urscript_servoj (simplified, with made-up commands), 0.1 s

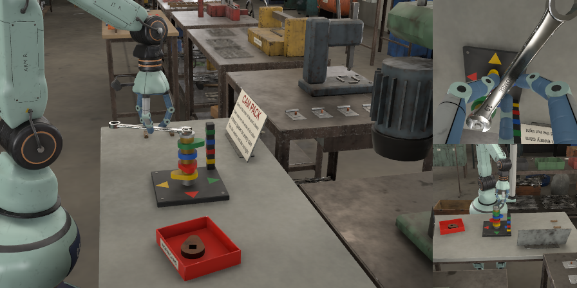R joints -28 -14 126 -10 61 -34, 256 112 177, -2 -8 -100, 40 91 -8, 25, tips 0 -16 149, 18 14 147, -18 14 147. Torso joints 162. Base. Camera 186 -1155 640, 17 91 -38, 98 -19 0
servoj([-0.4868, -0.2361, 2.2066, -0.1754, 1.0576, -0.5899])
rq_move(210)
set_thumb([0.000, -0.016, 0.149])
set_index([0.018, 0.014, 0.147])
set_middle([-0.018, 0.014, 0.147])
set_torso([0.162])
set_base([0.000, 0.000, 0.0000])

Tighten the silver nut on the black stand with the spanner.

servoj([-0.5066, -0.2034, 2.1738, -0.1684, 1.0679, -0.4435])
rq_move(236)
set_thumb([0.000, 0.004, 0.139])
set_index([0.016, 0.002, 0.144])
set_middle([-0.017, 0.002, 0.144])
